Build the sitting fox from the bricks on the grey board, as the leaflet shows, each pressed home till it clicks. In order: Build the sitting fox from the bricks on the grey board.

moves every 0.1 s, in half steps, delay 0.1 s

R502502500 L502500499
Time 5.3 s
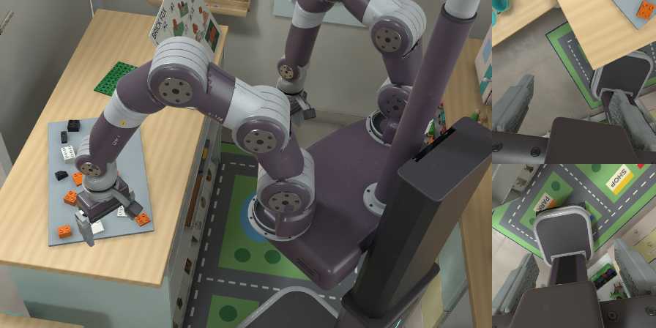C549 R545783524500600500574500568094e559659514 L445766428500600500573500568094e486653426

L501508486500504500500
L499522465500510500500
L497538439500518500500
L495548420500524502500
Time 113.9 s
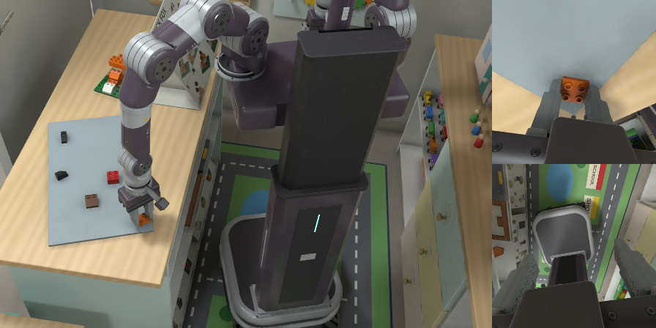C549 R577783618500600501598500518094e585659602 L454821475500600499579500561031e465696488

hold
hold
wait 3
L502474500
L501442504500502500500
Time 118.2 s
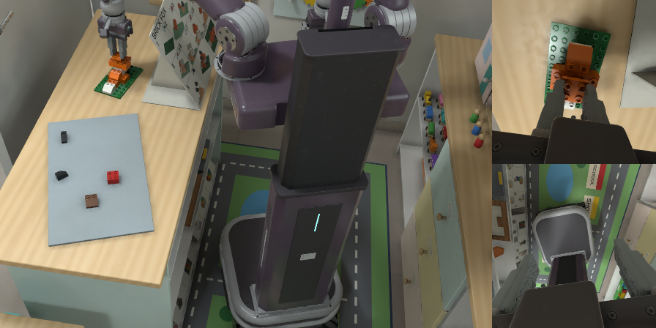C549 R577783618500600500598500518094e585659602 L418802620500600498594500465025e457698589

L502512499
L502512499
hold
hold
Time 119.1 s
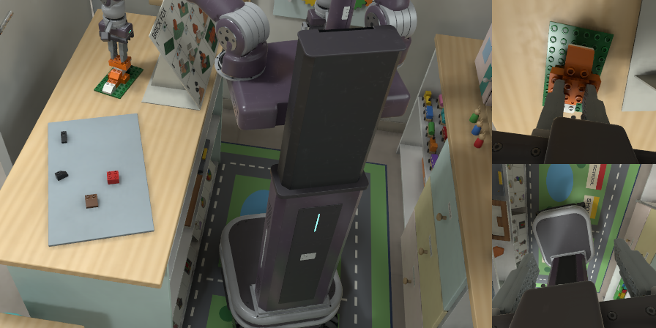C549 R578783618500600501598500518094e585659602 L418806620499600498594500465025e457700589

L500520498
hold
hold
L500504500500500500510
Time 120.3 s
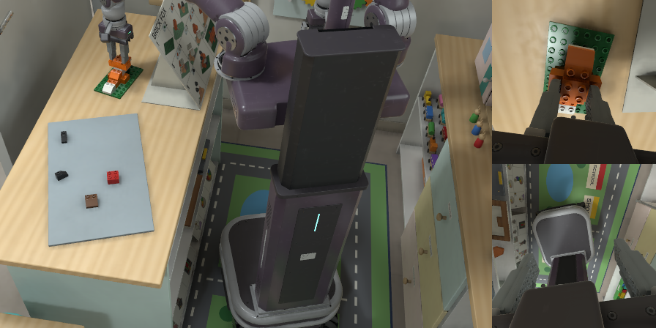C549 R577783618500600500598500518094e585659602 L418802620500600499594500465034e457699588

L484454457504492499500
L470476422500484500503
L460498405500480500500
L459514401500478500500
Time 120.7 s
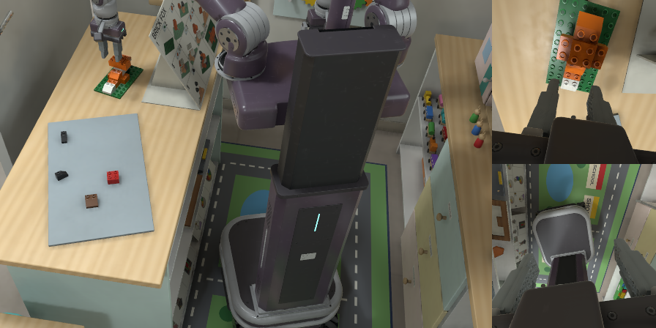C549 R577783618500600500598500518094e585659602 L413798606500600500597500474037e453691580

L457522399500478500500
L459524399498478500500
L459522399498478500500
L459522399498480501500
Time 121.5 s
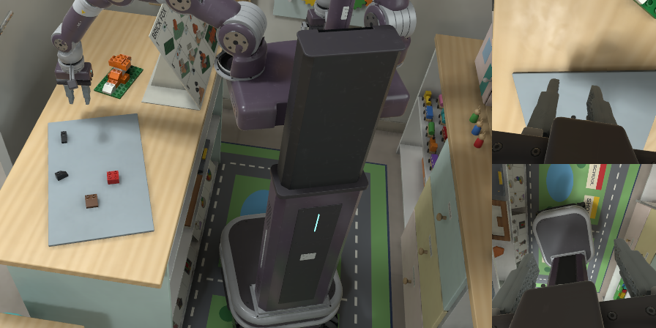C549 R577783618500600500598500518094e585659602 L395807564500600500600500506037e440698555

L461526408500480502500
L469528420500482500500
L478528447500488502500
L490528473500492502500
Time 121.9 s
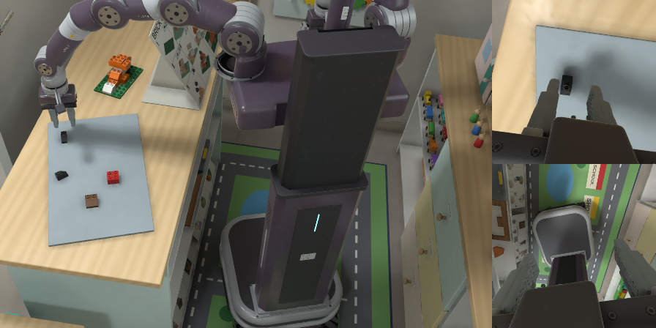C549 R577783618500600500598500518094e585659602 L388813547500600501598499518037e437706544

L497518489
hold
hold
hold
L502504500500500500495
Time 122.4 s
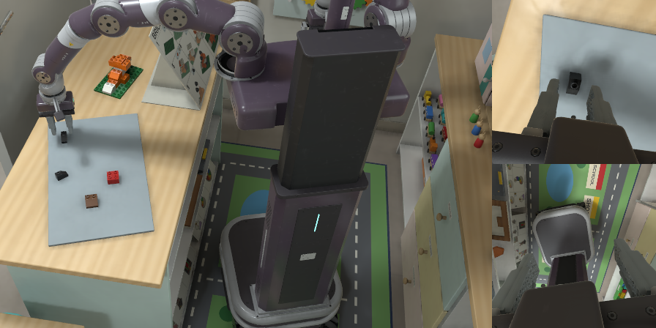C549 R577783618500600500598500518094e585659602 L387815546500600500598500520037e436709544

L502508500
L502510500
L502512499
L502512499
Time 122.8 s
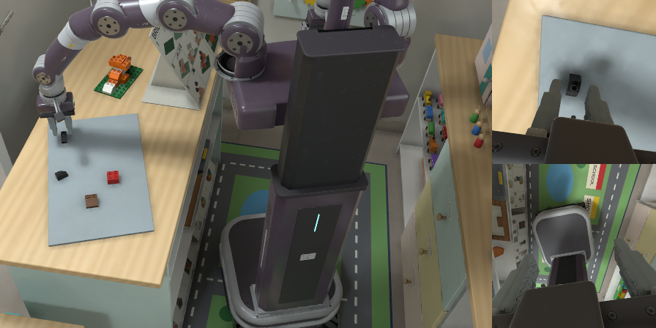C549 R577783618500600500598500518094e585659602 L387817546500600500598500520032e436710544

L502512499498502500500
L502512499
L502510499
L500506498
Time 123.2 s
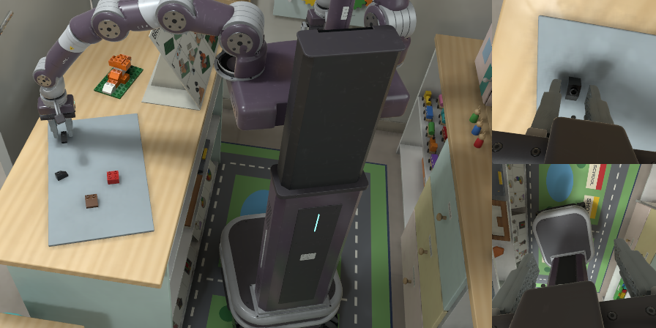C549 R577783618500600500598500518094e585659602 L388820546501600499598500519032e436713544

hold
hold
L502500500500500502469
hold
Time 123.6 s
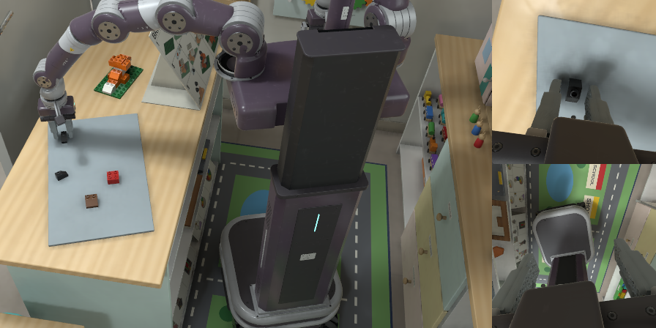C549 R577783618500600500598500518094e585659602 L387820546500600499598500519026e436713544

hold
hold
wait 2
L502472499502500499500
L502442500502494499500
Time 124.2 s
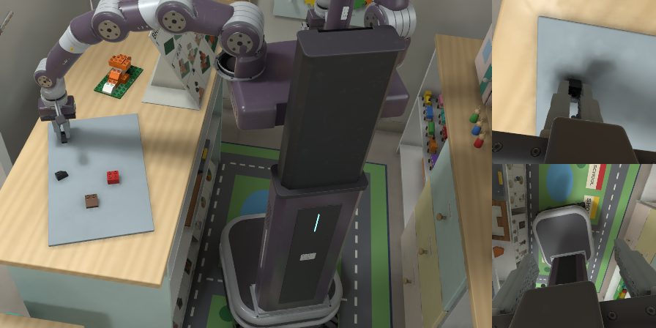C549 R577783618500600500598500518094e585659602 L388819546500600499598500519014e436711544

L505426505502472499500
L509424515500448498500
L514434534500436498500
L521452555500432498500
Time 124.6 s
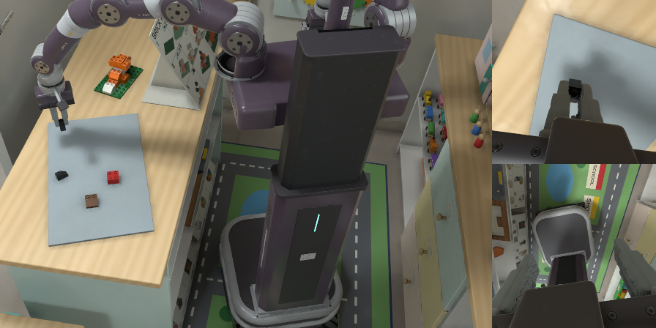C549 R577783618500600500598500518094e585659602 L388804548500600500590500544014e438697546

L526474568500430500500
L528488575500430500500
L530496578502432499500
L528496577502432499500
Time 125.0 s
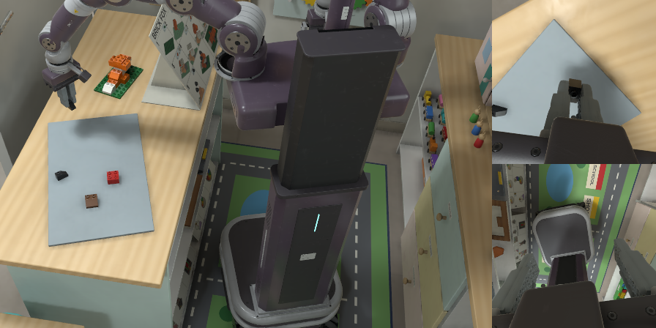C549 R577783618500600500598500518094e585659602 L393799563499600500556500583014e442692555

L528496577500432500500
L528496577500432500500
L528496577502430500500
L528496575502430500500
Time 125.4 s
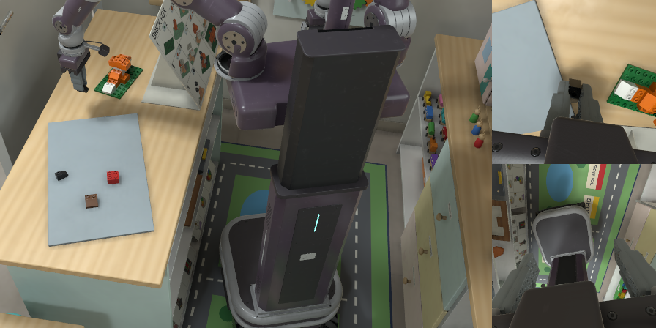C549 R577783618500600500598500518094e585659602 L398798580500600499509501600014e445691566

L528496575502432500500
L528496575502432499500
L528496575502432499500
L528496575502432500500
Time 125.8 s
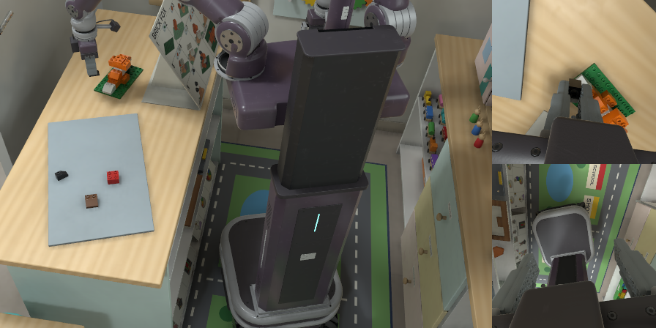C549 R577783618500600500598500518094e585659602 L404797597500600500459500591014e449692575

L528496577502430500500
L528498575500432500500
L526502568500436500500
L522506561502442500500
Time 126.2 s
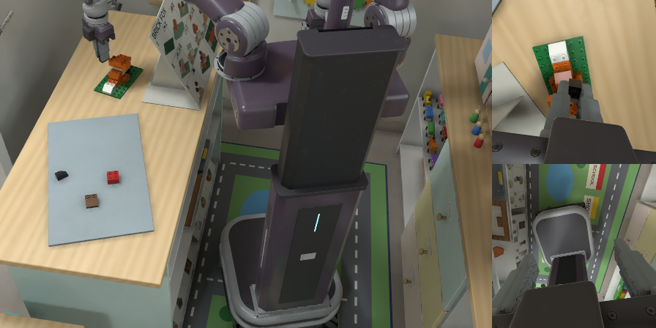C549 R577783618500600500598500518094e585659602 L409796614500600499420500560014e454695584

L516514541502458500500
L510520519502476500500
L505516505502490500500
hold
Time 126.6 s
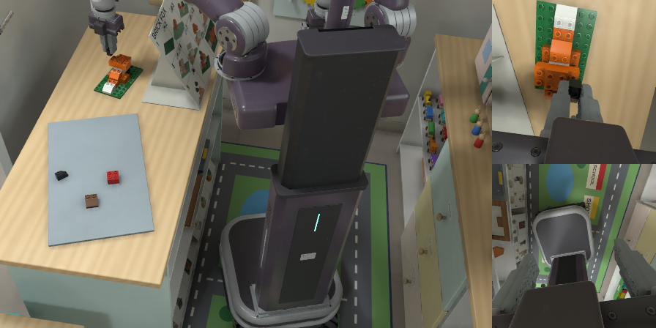C549 R577783618500600500598500518094e585659602 L412799621500600500407500536014e455699587

hold
hold
hold
L503508497
L505516497
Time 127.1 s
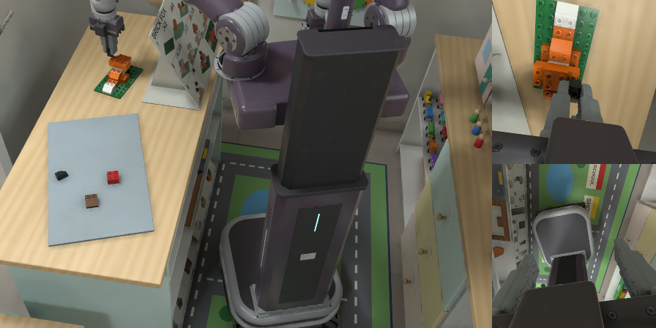C549 R577783618500600500598500518094e585659602 L412801621500600500407500536014e455700587

L503518497
L502514499
L502508499
hold
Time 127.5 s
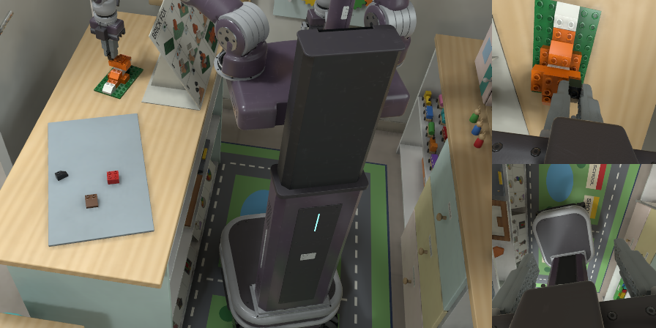C549 R577783618500600500598500518094e585659602 L412803621500600500407500536014e455702588

hold
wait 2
L502504499
L502510499
L502514499
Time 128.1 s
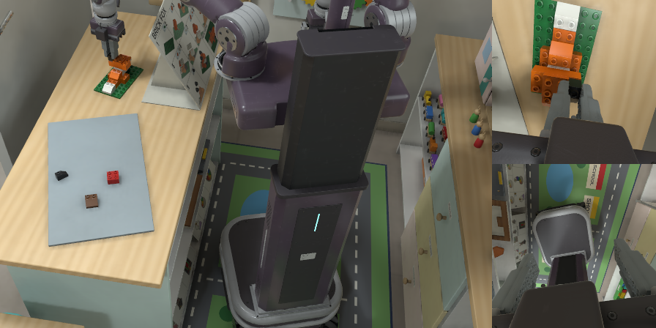C549 R577783618500600500598500518094e585659602 L412804621500600500407500536014e454702588

hold
hold
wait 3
L502502499500500500510
hold
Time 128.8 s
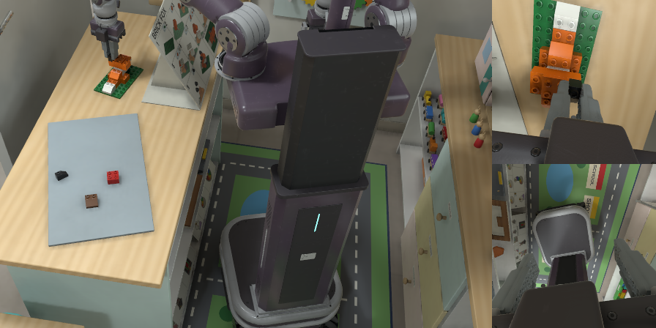C549 R577783618500600500598500518094e585659602 L412804621500600500407500536014e454703588

hold
hold
hold
hold
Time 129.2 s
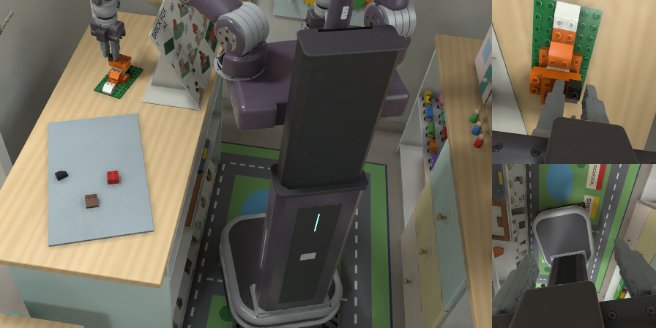C549 R577783618500600500598500518094e585659602 L412804621500600500407500536024e454703588

L501474496
L499450487
L493452453498504500500
L488470418498510500511
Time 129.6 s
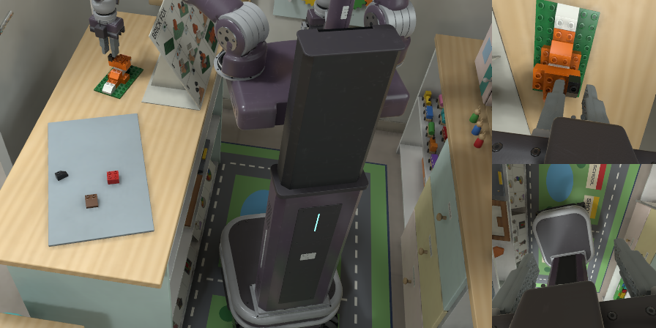C549 R577783618500600500598500518094e585659602 L412798619500600500407500536024e454695585

L482492399500514500500
L482508392500516500500
L482516392498516500500
L481518394498514500500
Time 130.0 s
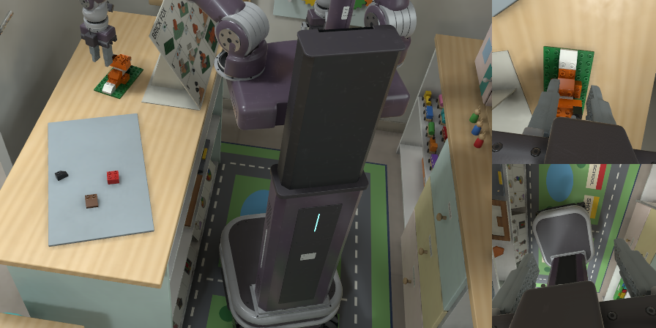C549 R577783618500600500598500518094e585659602 L408797598500600500411500546035e450689573

L482518392498514500500
L482518392500516500500
L482518392500516500500
L482516392498514501500
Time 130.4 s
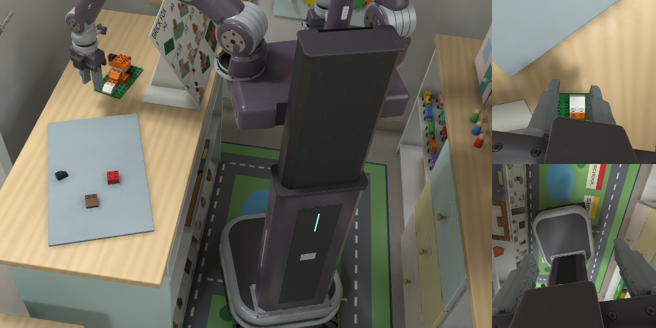C549 R577783618500600500598500518094e585659602 L404801575500600501417500556035e445689560

L482518392498514501500
L482518392498516501500
L482518392500516500500
L482518392500514500500
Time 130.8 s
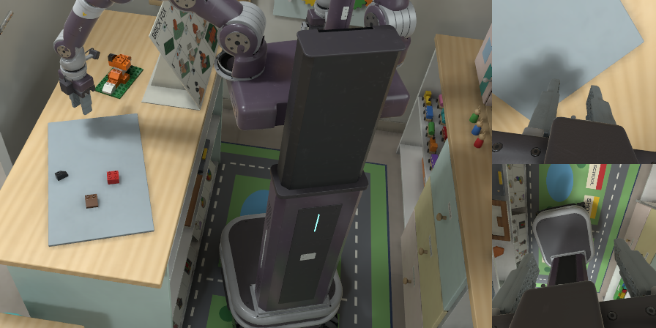C549 R577783618500600500598500518094e585659602 L400804553500600500424500565035e441692546

L482518392498514501500
L482518392498516501500
L482516392498516501500
L481516394500514502500
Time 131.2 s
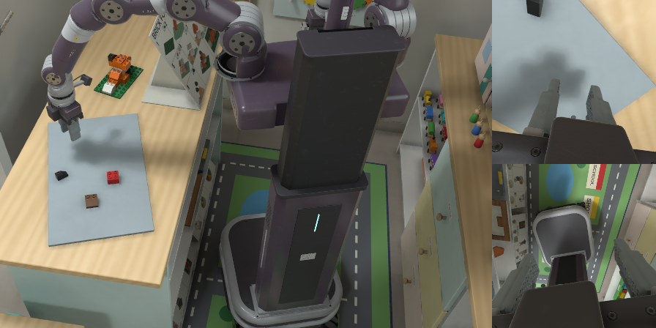C549 R577783618500600500598500518094e585659602 L396808530500600500431500573035e439697532

L483520403500512500500
L484524416498512501500
L491528444498510501500
L497528472
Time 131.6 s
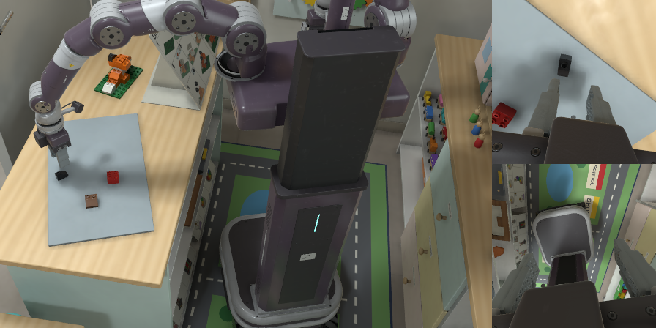C549 R577783618500600501598500518094e585659602 L393812511500600500439500579035e439705521

L499518489
hold
hold
hold
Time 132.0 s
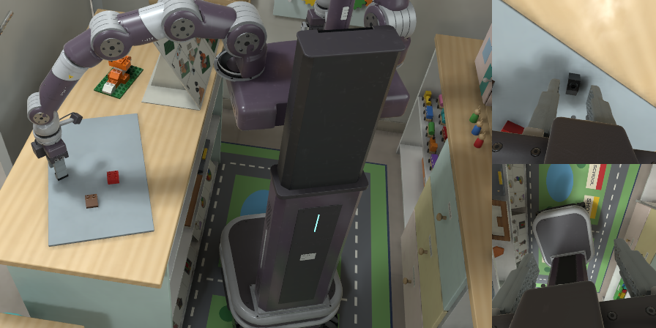C549 R577783618500600500598500518094e585659602 L392815508500600500439500580035e439707521

L502502500500500500496
L502508500
L502512500
L502512500
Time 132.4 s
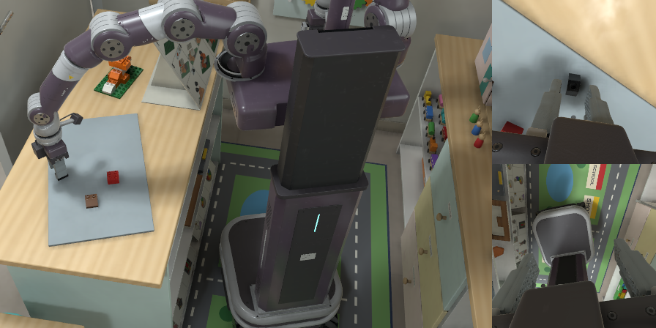C549 R577783618500600500598500518094e585659602 L392817508500600500439500580031e439709521

L502512500
L504512499500498500500
L504512499
L502510500
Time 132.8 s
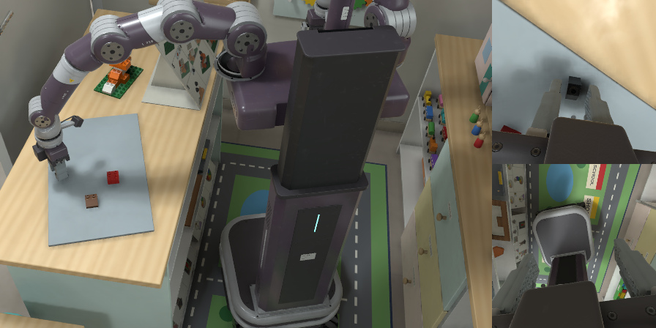C549 R577783618500600500598500518094e585659602 L393819508500600500439500579031e438711521

hold
hold
L502500499500500500469
hold
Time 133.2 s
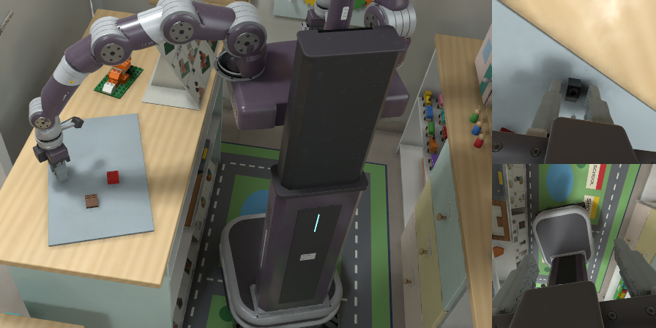C549 R577783618500600500598500518094e585659602 L393820509500600500439500579029e438711521

hold
hold
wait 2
L502474500
L502446500
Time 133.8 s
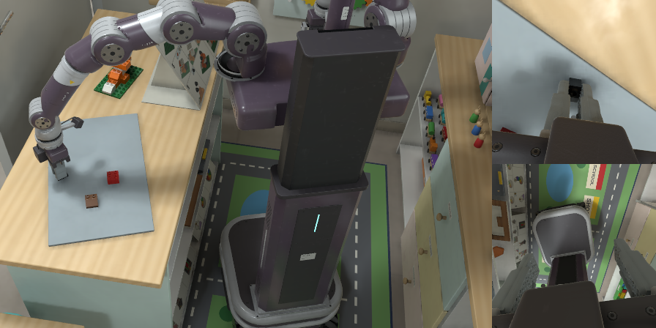C549 R577783618500600500598500518094e585659602 L393818508500600500439500579014e439709521

L505418505500496500500
L507408514500490498500
L514418541500486498500
L524442570500486498500
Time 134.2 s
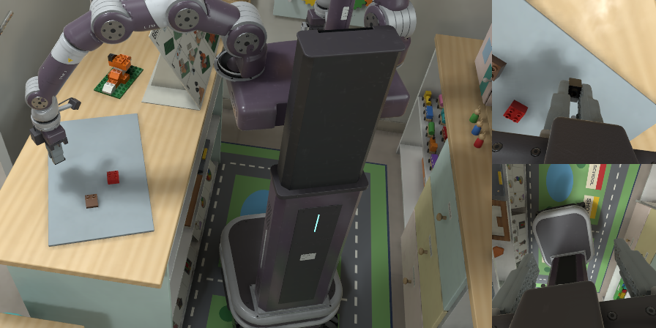C549 R577783618500600501598500518094e585659602 L394799514499600499433500574014e441693524

L529468590500488498500
L531486599500488498500
L532496603502486500500
L534498603502486500500
